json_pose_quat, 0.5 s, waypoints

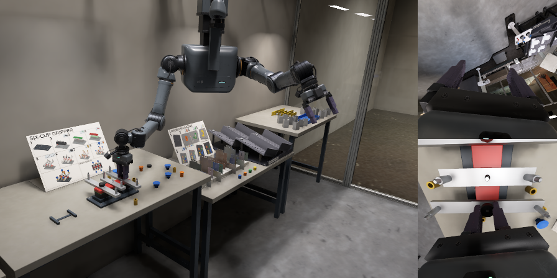R 394 -517 943, 0 -1 -100, -66 -75 1, 27. L 807 307 1357, 43 37 -83, -9 93 36, 94. Base. Camera 1965 -464 1658, -92 23 -31, 22 97 5
{"right": {"position": [0.394, -0.517, 0.943], "rotation": [0.003, 0.936, -0.353, 0.001], "gripper": 0.027}, "left": {"position": [0.807, 0.307, 1.357], "rotation": [0.225, -0.001, 0.956, 0.191], "gripper": 0.094}, "base": [0.000, 0.000, 0.000]}

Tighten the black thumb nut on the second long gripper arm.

{"right": {"rotation": [0.004, 0.934, -0.357, 0.001], "gripper": 0.042}}
